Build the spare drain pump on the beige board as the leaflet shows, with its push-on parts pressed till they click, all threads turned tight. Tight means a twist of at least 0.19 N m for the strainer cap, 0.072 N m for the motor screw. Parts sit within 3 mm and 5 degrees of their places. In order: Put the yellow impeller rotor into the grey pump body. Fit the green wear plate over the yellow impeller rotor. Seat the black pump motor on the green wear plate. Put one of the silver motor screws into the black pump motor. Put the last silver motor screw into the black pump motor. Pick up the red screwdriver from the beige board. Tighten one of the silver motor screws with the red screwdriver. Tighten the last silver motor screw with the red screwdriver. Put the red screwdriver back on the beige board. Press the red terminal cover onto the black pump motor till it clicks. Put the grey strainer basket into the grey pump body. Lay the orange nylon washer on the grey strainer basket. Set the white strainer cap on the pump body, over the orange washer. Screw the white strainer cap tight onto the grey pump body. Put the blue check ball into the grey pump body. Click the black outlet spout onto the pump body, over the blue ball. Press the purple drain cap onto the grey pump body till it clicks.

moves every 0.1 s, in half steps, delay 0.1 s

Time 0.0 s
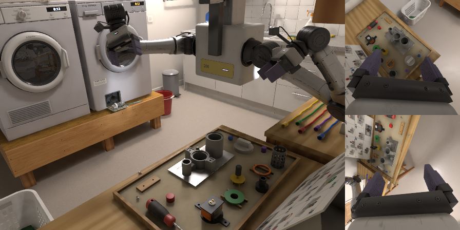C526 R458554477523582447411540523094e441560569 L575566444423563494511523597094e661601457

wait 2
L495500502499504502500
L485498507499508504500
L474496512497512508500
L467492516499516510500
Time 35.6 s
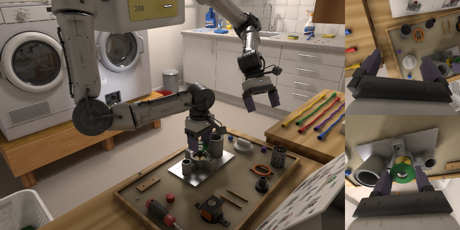C526 R521620427500600500428500430056e443576403 L582598451520580443405500467094e590539554

R502510501
R500510500
R500510500
R500512500
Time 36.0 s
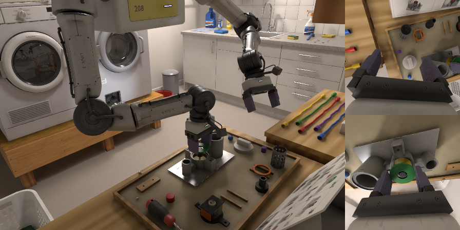C526 R521622428500600499428499430056e443576404 L582598451520580443405500467094e590539554

R500510500
R500510500
R500510500
R500510500
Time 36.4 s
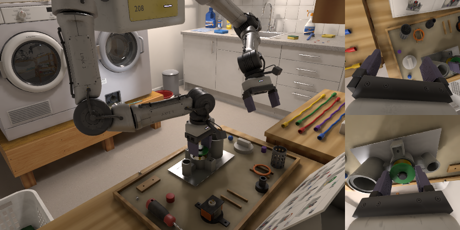C526 R521625427499600499428499430056e443576404 L582598451520580443405500467094e590539554

R500510500
R500510500
R500510500
R500510500
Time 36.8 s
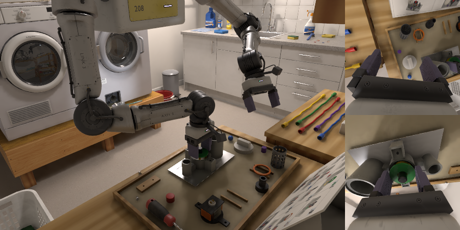C526 R521627428499600499428499430056e443576404 L582598451520580443405500467094e590539554

R500510500
R500510500
hold
R500502500
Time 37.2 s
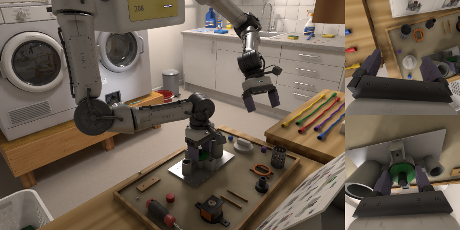C526 R521629427500600499428499430056e443576404 L582598451520580443405500467094e590539554

hold
hold
R500500500500500500506
hold
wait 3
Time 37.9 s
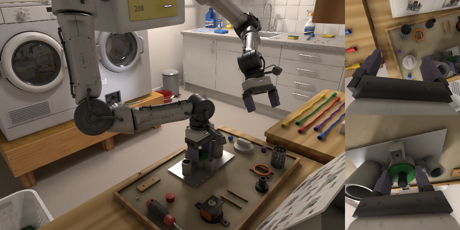C526 R521629427500600499428499430063e443576404 L582598451520580443405500467094e590539554

hold
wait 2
R501470498501500498508
R502444488497500497500
R504444455489500490500
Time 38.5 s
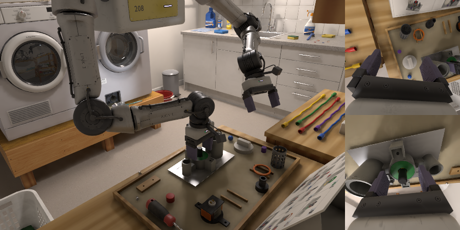C526 R521625427501600499428500430070e443576404 L582598451520580443405500467094e590539554

R504460418481500483500e471484458
R503478397475500476500
R505492391471500473500
R506498389471500473500
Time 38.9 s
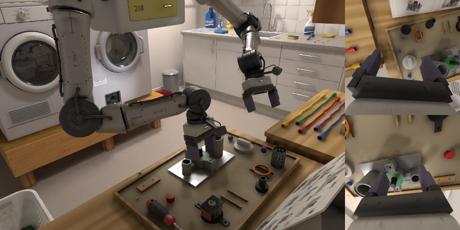C526 R522618410514598485428500430070e438573396 L582598451520580443405500467094e590539554

R506498389471500473500
R506496389471498473500
R505498391471498473500
R505506396473500473500
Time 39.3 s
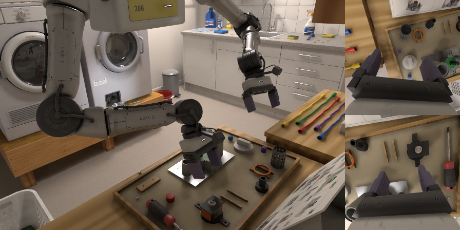C526 R523617384535586464429499430070e428566384 L582598451520580443405500467094e590539554

R503516408476500477500
R501530443484500486500e486502503
R500540477494500494500e497510514
R501530498499500497500
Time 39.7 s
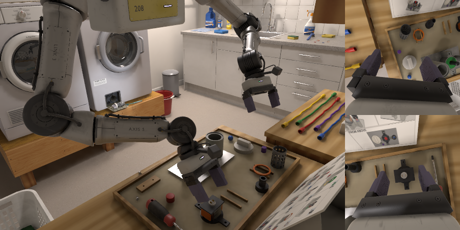C526 R524621371544577454429499430070e425565383 L582598451520580443405500467094e590539554

hold
hold
hold
R503520497502500501505
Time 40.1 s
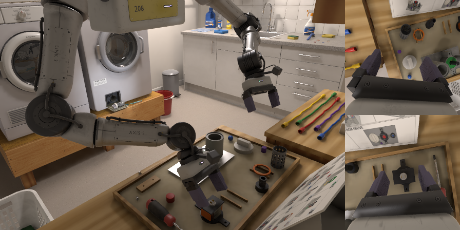C526 R524624371545576454429500430070e425566384 L582598451520580443405500467094e590539554

R506538494
R508544494
R508536496
R503520497
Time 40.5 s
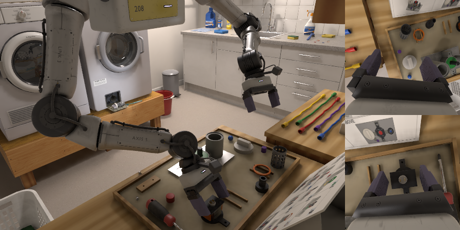C526 R525632370545577454429500430075e428567386 L582598451520580443405500467094e590539554

hold
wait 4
R500500500500500500477
hold
hold
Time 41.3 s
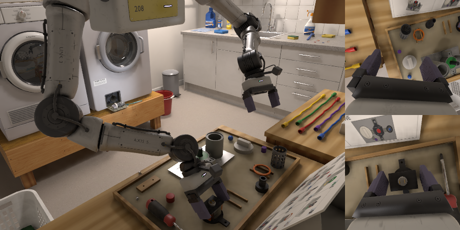C526 R525633369545577454429500430075e429568386 L582598451520580443405500467094e590539554

hold
hold
hold
hold
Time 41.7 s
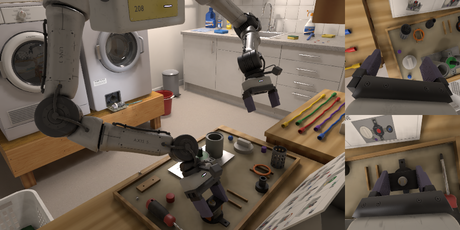C526 R525633369545577454429500430060e429568386 L582598451520580443405500467094e590539554

hold
R500500500500500500504
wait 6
R500478513
R500458530
R500450559
R498456584
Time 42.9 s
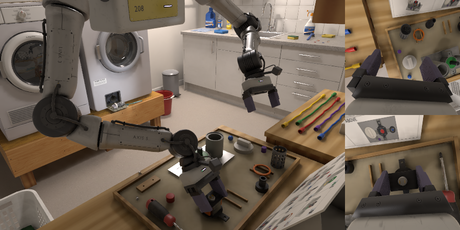C526 R525629372545577455429500430060e427567386 L582598451520580443405500467094e590539554

R496460600
R497462599
R499462597
R499462599
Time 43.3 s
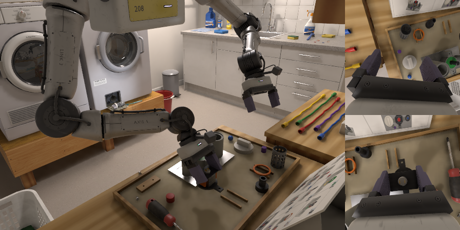C526 R524619394545577454429500430060e426572395 L582598451520580443405500467094e590539554

R498462601
R496464600e509522558
R498466595e511522559
R499472587
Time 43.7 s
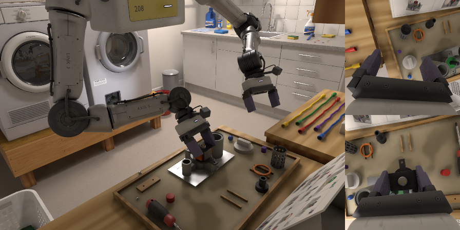C526 R523611415545577454429500430060e428576406 L582598451520580443405500467094e590539554

R499496555
R499518527
R498522506
hold
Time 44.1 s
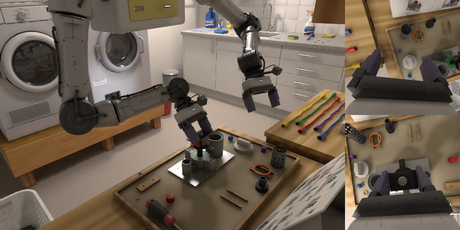C526 R523612425545577454429500430060e429578411 L582598451520580443405500467094e590539554

hold
hold
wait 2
R500500500
R502502501502500501500
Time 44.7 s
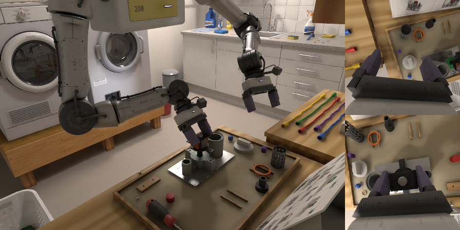C526 R523612425545577454429500430060e429578411 L582598451520580443405500467094e590539554

R502506501
R500508500
R498508499
R498508499
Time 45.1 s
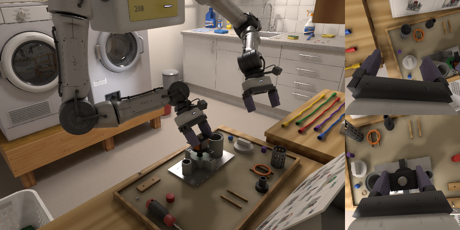C526 R523614425545577455429500430060e429578411 L582598451520580443405500467094e590539554

R500508500
R500510500
R500508500
R500508500
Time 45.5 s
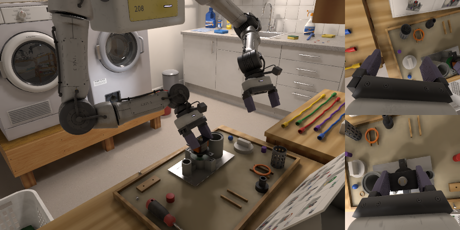C526 R523616425545577455429500430060e429578412 L582598451520580443405500467094e590539554

R499508502
R499510502
R500508500
R500508500
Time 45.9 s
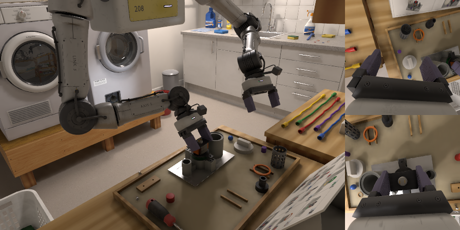C526 R523619425544577455429500430060e429578412 L582598451520580443405500467094e590539554

hold
hold
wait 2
R501500498
R501502498498500499500
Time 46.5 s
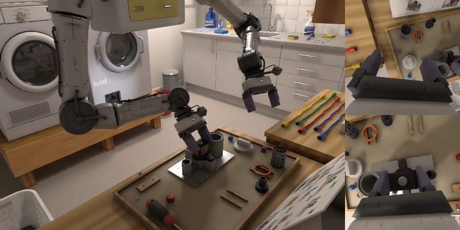C526 R523619425545577455429500430060e429578412 L582598451520580443405500467094e590539554

R501504498
R500504500
R500504500
R500504500
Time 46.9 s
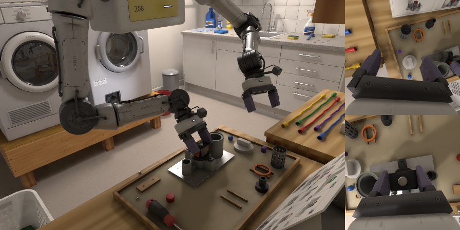C526 R523621425545577455429500430060e429578412 L582598451520580443405500467094e590539554

hold
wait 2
R500500500500500500510
R500500500500500500507
hold
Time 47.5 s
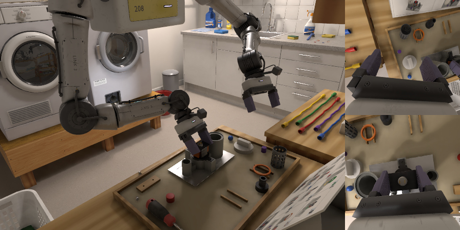C526 R523621425545577455429500430060e429578412 L582598451520580443405500467094e590539554

hold
hold
hold
hold
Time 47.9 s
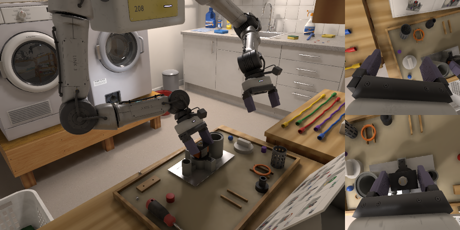C526 R523621425545577455429500430067e429578412 L582598451520580443405500467094e590539554

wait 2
R494472500504506499500
R487450500512516496500
R470464500525536490500
R453494500536554483500
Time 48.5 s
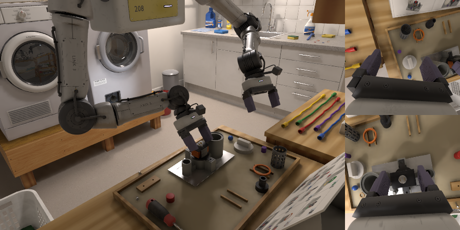C526 R522615425543579456423506436067e425578414 L582598451520580443405500467094e590539554

R442510501541564481500
R442514501543566481500
R445514499540568483500
R444514501538570484500
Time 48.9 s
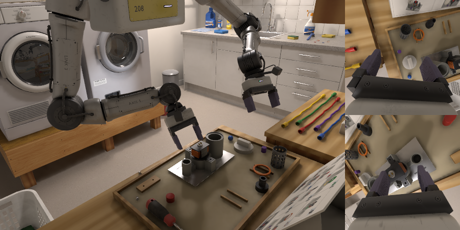C526 R510617425535586463406530482067e413577425 L582598451520580443405500467094e590539554

R444516501537570486500
R444516501536572487500e456486569
R447514500534572489500e463484574
R446514502533572491500
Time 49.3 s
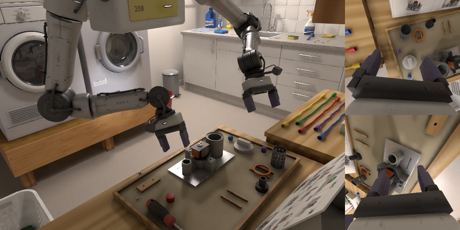C526 R498620425526592471416537539067e403575439 L582598451520580443405500467094e590539554

R445514499530574494500
R445514499527576497500
R444512501527576497500
R444512501526576499500
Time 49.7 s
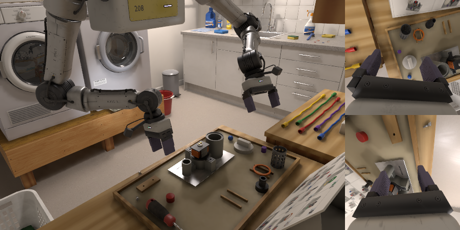C526 R487623425517596480452526584067e399571454 L582598451520580443405500467094e590539554

R444514501523576500500
R446514502520576503500
R444514501520578505500e519480577
R445514499519578507500e529480574
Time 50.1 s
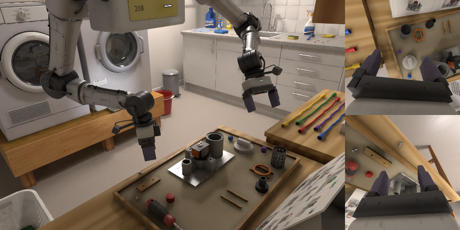C526 R475625425508599489505510599067e400566469 L582598451520580443405500467094e590539554

R447520500516576508500
R451528501514568507500
R468540501509544505500
R487544502503520503500
